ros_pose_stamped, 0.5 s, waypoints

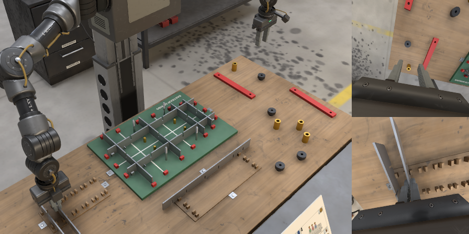R 407 -674 33, 0 0 -100, 5 100 0, 4. L 422 379 205, 0 0 -100, -1 -100 0, 40. Base. Camera 1211 -936 1124, -52 52 -68, 71 71 1
right_pose: {position: {x: 0.4073, y: -0.6735, z: 0.0330}, orientation: {x: -0.026, y: -1.000, z: -0.002, w: 0.001}}
right_gripper: {position: 0.0038}
left_pose: {position: {x: 0.4219, y: 0.3793, z: 0.2051}, orientation: {x: 1.000, y: -0.004, z: -0.001, w: 0.002}}
left_gripper: {position: 0.0399}
base: {forward: 0.0000, left: 0.0000, turn_left: 0.000}

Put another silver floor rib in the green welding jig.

right_pose: {position: {x: 0.4073, y: -0.6623, z: 0.1107}, orientation: {x: -0.026, y: -1.000, z: 0.001, w: -0.002}}
right_gripper: {position: 0.0000}
left_pose: {position: {x: 0.4216, y: 0.3791, z: 0.2060}, orientation: {x: 1.000, y: -0.004, z: -0.001, w: 0.001}}
base: {forward: 0.0001, left: 0.0000, turn_left: 0.000}
